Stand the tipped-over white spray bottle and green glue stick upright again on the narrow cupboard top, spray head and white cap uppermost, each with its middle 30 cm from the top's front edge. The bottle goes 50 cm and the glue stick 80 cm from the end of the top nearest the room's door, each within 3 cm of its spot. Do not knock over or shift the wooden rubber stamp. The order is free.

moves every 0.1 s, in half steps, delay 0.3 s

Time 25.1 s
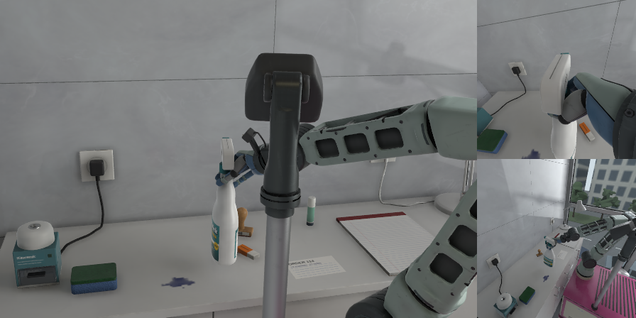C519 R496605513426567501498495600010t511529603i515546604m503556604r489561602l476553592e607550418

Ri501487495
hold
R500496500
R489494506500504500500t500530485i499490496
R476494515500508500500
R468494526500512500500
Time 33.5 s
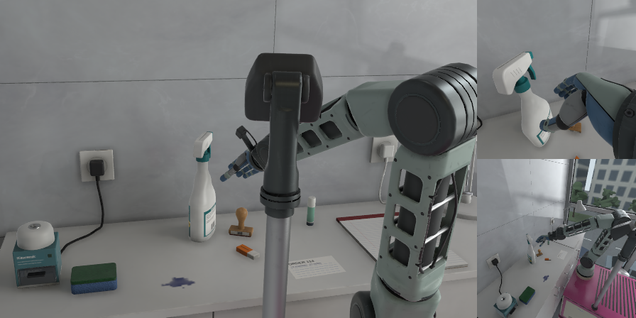C519 R503613546430568522529499596058t512504605i517574605m504575605r490575602l477576591e579543427

R505496493
hold
hold
hold
hold
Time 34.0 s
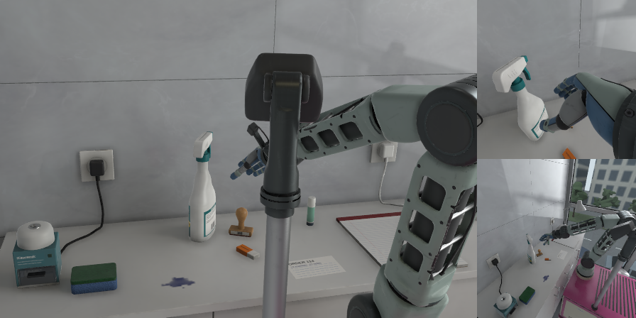C519 R506611543430568522530499596058t512504605i517574605m504575605r490575602l477576591e584545424

hold
hold
hold
hold
hold
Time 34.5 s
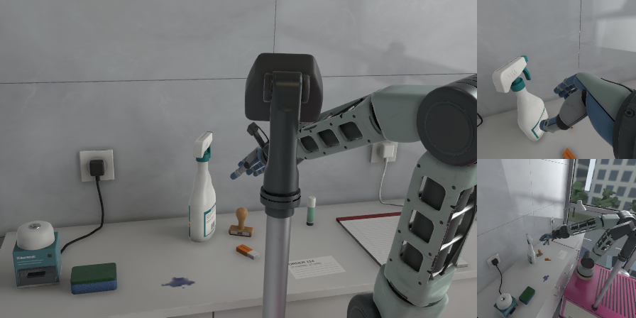C519 R506611543430568522530499596058t512504605i517574605m504575605r490575602l477576591e584545424

hold
hold
hold
hold
hold
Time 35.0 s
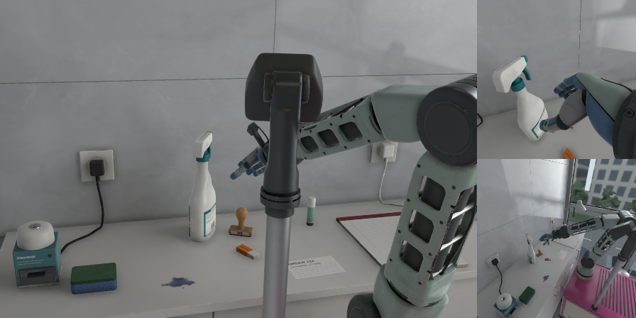C519 R506611543430568522530499596058t512504605i517574605m504575605r490575602l477576591e584545424

done
